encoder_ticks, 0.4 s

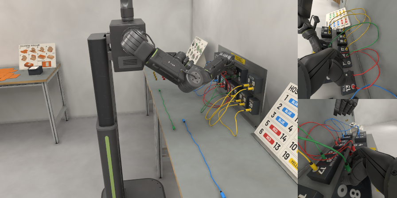R joints 49 7 -44 72 50 -53 -66, 647 44 211, 61 5 -79, 0 100 6, 14, tips 13 20 91, 14 57 92, 6 37 56, -9 35 49, -18 34 44. L joints 14 49 -36 119 26 -45 -24, 503 189 158, 59 23 -78, -43 90 -6, 13, tips 14 -21 91, 14 -58 92, 5 -37 63, -8 -33 55, -18 -33 50. Torso joints 880. Base. Camera 30 -1338 687, 8 92 -38, 99 -10 -5
2600,2131,1552,2863,2620,1448,1300,14,13,20,91,14,57,92,6,37,56,-9,35,49,-18,34,44,2208,2606,1636,3403,2342,1532,1778,13,14,-21,91,14,-58,92,5,-37,63,-8,-33,55,-18,-33,50,880,0,0,2048

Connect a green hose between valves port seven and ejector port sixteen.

2599,2138,1553,2890,2614,1430,1321,13,14,21,90,14,58,92,5,36,62,-9,34,55,-18,32,53,2209,2606,1635,3402,2342,1532,1778,13,14,-21,91,14,-58,91,5,-37,63,-9,-33,55,-18,-33,50,880,0,0,2048
